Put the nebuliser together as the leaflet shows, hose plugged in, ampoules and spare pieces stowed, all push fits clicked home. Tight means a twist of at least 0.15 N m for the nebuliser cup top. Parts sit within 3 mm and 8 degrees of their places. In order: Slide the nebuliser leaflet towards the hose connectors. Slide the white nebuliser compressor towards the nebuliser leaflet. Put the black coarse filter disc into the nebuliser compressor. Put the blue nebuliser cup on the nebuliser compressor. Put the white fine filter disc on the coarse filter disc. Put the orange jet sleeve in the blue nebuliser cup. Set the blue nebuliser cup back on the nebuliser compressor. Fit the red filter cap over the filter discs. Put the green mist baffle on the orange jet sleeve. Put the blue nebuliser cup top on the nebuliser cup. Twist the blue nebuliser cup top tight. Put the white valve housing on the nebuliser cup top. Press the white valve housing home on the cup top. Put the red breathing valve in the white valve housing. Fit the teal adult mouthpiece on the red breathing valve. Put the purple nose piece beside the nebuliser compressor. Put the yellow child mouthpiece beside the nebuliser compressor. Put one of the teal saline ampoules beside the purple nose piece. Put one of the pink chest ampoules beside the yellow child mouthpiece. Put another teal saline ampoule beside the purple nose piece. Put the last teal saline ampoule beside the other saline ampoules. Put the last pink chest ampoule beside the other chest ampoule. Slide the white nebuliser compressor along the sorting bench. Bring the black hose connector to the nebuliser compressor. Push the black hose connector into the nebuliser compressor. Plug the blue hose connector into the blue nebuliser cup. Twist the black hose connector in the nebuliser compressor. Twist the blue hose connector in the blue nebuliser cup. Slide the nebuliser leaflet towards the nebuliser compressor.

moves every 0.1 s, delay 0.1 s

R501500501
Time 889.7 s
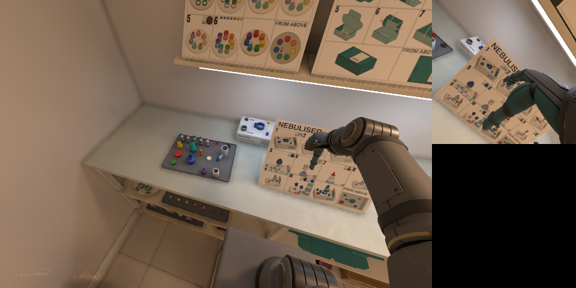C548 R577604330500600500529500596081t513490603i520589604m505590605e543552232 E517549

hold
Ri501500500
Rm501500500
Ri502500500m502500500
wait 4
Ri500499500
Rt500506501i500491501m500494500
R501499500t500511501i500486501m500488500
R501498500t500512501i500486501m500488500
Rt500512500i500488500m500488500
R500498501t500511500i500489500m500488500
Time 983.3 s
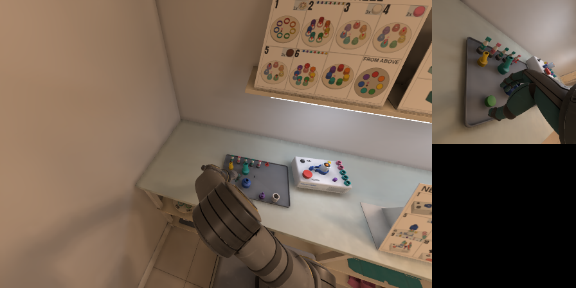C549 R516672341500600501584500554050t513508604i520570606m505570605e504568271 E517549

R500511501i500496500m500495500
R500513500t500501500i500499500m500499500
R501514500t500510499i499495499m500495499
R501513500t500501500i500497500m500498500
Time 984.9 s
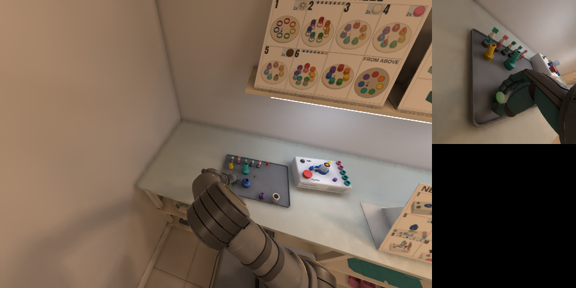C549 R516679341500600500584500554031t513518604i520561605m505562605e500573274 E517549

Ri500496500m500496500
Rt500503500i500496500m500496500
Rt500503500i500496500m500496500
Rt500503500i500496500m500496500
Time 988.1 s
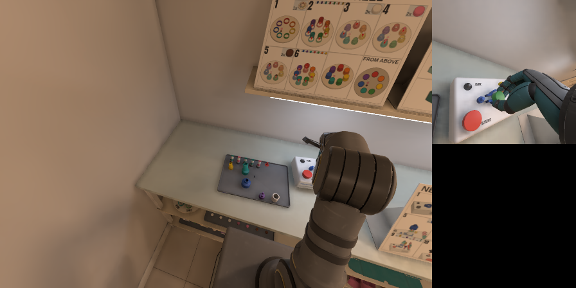C549 R616642353500600500584500554016t514524604i521553605m505553605e551556282 E517549

R537512503
R521518502
R510518501
R503513500
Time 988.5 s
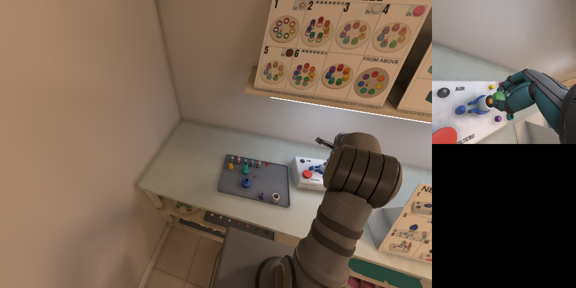C549 R627645354500600500584500554016t514524604i521553605m505553605e560561286 E517549

hold
hold
Rt501516494
hold
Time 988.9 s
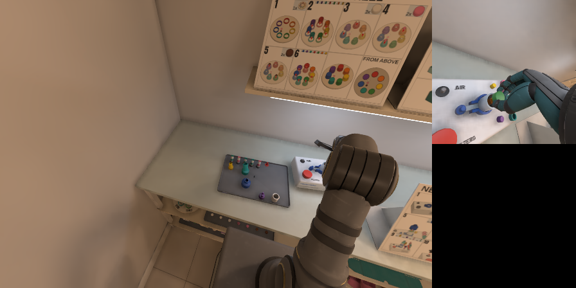C549 R628648354500600500584500554016t514524604i521553605m505553605e561562287 E517549

hold
hold
R500504500500500498500
R499507500499500497500
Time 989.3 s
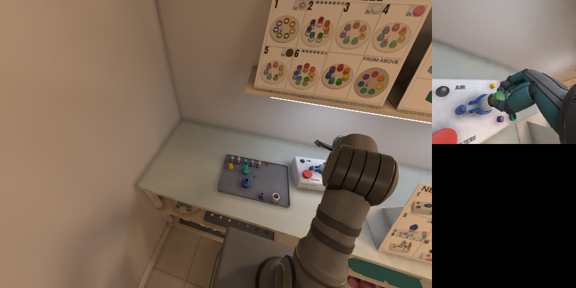C549 R628648354500600500584500554015t514525604i521553605m505553605e561562287 E517549

R499511500499500497500
R499510500
R500508499
hold
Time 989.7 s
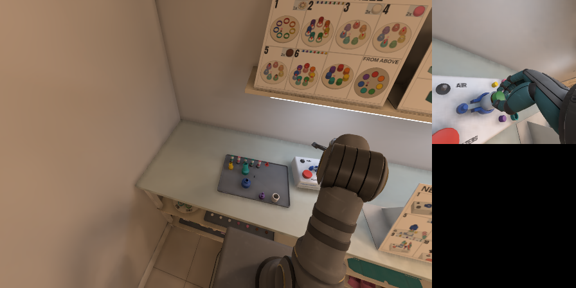C549 R628651354503600499584498554015t514525604i521553605m505553605e560563289 E517549

hold
hold
hold
Rt500515495i498491497
hold
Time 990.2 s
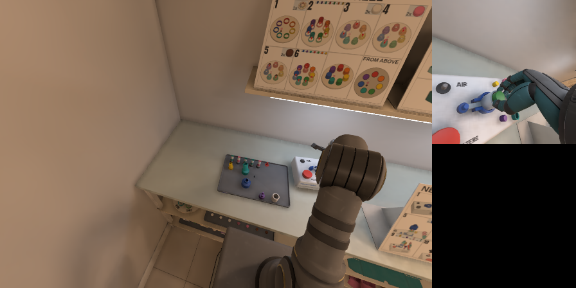C549 R628651354503600500584498554015t514525604i521553605m505553605e559564290 E517549

hold
hold
R500500500t501508498i499496499m500496499
R500499500t501500500i500500501m500499500
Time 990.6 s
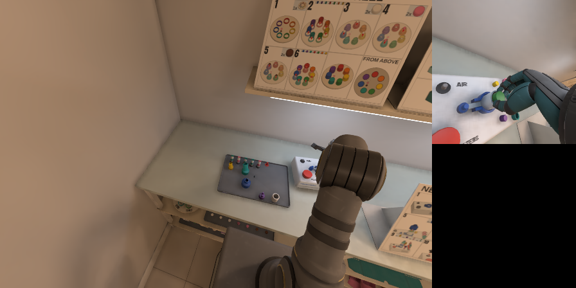C549 R628651354503600500584498554016t513524604i521553605m505553605e559564290 E517549

Rt500499500i500501500m500501500
R500497500t500499500i500502500m500502500
R499489500t500499499i500502499m500503499
R496481499t500498500i500503500m500503500
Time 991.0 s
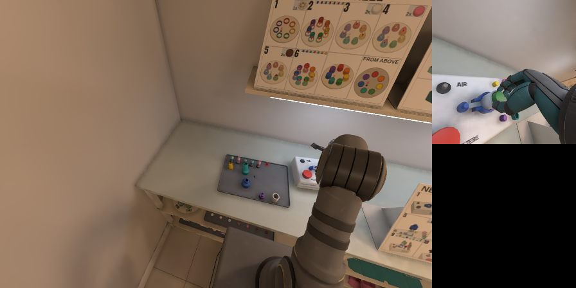C549 R627651354503600499584498554020t513522604i521555605m505555605e559563289 E517549

R484477497499500499500t500492500i500509500m500509500
R469479495497500498500t499486501i500514500m500514500
R451486493495499497500t499484501i499516500m500516500
R438494493493498496500
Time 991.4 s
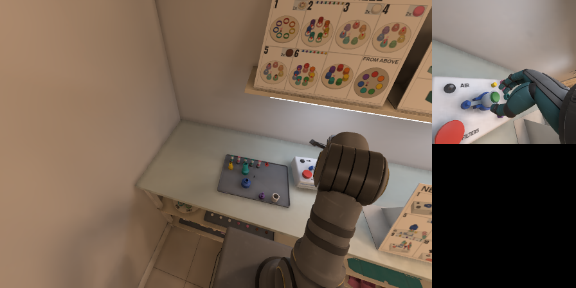C549 R622645353504600498584498554040t513513604i521565605m506566605e555560287 E517549

R431500492493497496500t500494500
R428504493493496496500
R427507493493496496500i500501500
R427509494493495496500
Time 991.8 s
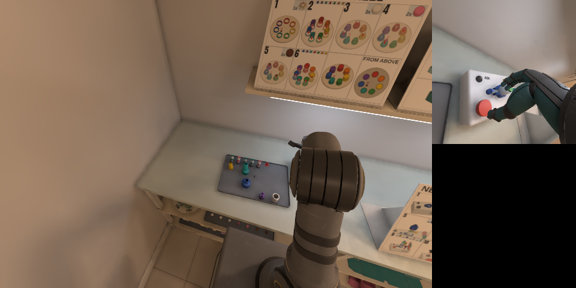C549 R604644350508599492582498557056t513505605i520573605m506574605e542557282 E517549

R427511494493495496500
R428512494493495496500
R428514494493495496500
R428516494493495496500
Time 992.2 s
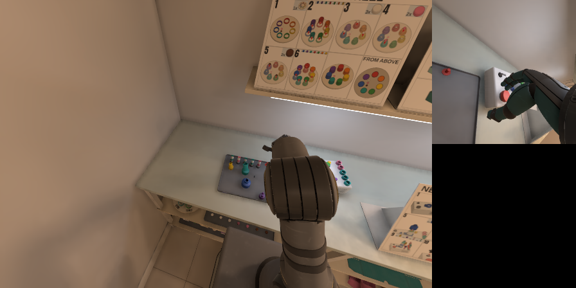C549 R578648348514598485579498562057t513505605i520574605m506574605e530556278 E517549

R429519494494495496500
R430521494494496496500
R433524494495496497500
R436526493495497497500
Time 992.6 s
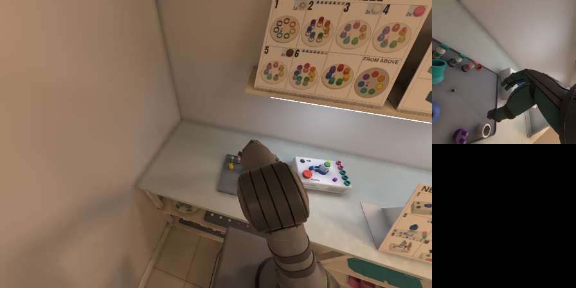C549 R556654346519596480575499566057t513505605i520574605m506574605e520559276 E517549

R445527494496498498500
R456527494496498498500
R471526496
R485523498
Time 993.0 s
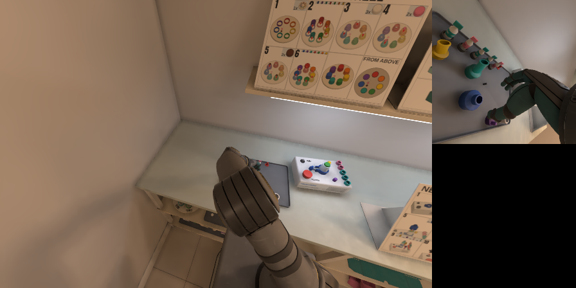C549 R539662344523594476574499568057t513505605i520574605m506574605e511564277 E517549

R495517499
R500509500500500500500
hold
hold
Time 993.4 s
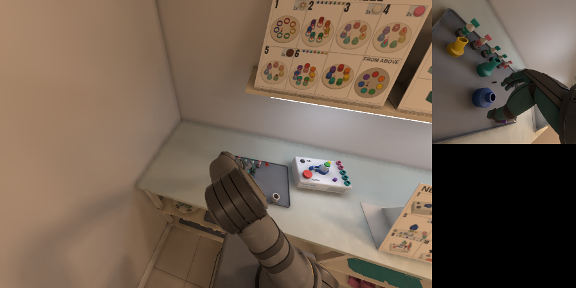C549 R536667344523594475573500568057t513505605i520574605m506574605e508568278 E517549

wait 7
R502502501
R502506501
R502512501
R501516501
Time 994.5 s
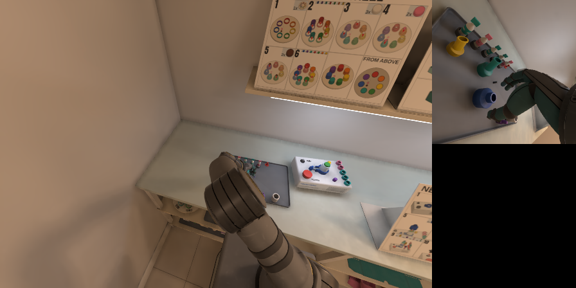C549 R536668344523594475573500568057t513505605i520574605m506574605e507569279 E517549

R501518500
R501517500
R501515500
R501513500
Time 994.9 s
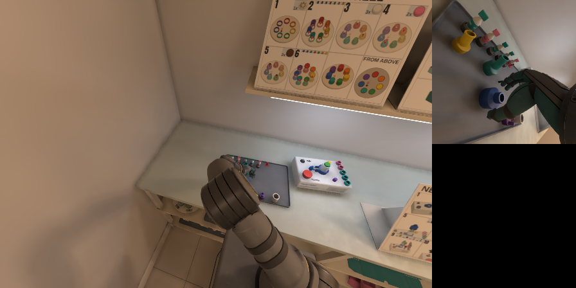C549 R536674344524594475573500568057t513505605i520574605m506574605e506572281 E517549

R501511500
R501510500
hold
hold
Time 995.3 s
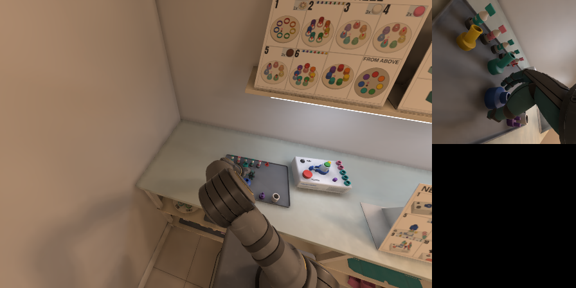C549 R536677344523594475573500568057t513505605i520574605m506574605e504575282 E517549

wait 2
Rt500502500i500498500m500497500
Rt500504500i500495500m500495500
Rm500495500
Rt500504500i500495500m500495500
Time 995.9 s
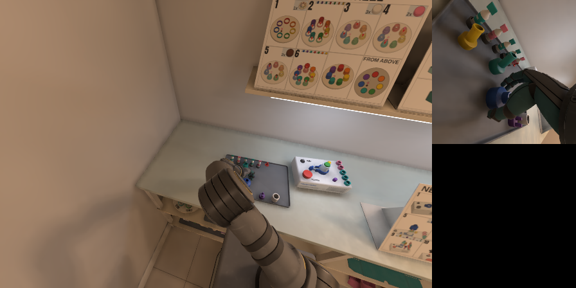C549 R536678344523594475573500568053t513506605i520572605m506572605e504575283 E517549

Rt500504500i500495500m500495500
Ri500495500m500495500
Rt500504500i500495500m500495500
Rt500504500i500495500m500495500
